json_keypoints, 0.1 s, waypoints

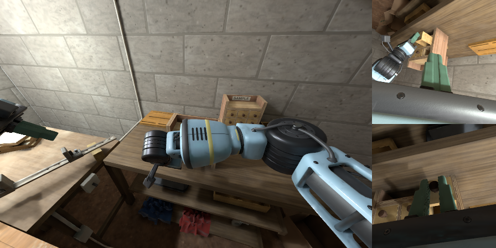R 525 50 905, 41 -10 -91, 24 97 0, 15. L 478 373 1106, 26 -66 -71, 93 36 0, 0. Base. Head -1 35. Camera 202 -2 1329, 82 -2 -57, -2 -100 0
{"right": {"points": [475.4, 62.8, 1013.3, 520.3, 33.3, 904.6, 528.8, 67.1, 904.5]}, "left": {"points": [447.1, 452.0, 1190.6, 487.3, 376.8, 1105.5, 468.6, 369.5, 1105.5]}, "base": [0.0, 0.0, 0.000], "head": [-0.020, 0.603]}

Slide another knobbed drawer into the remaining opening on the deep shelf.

{"right": {"points": [480.7, 60.7, 1013.2, 526.2, 32.4, 904.6, 534.1, 63.7, 904.6]}, "left": {"points": [446.9, 451.9, 1190.3, 487.1, 376.7, 1105.2, 468.4, 369.4, 1105.2]}, "base": [0.4, 0.2, 0.000], "head": [-0.015, 0.603]}
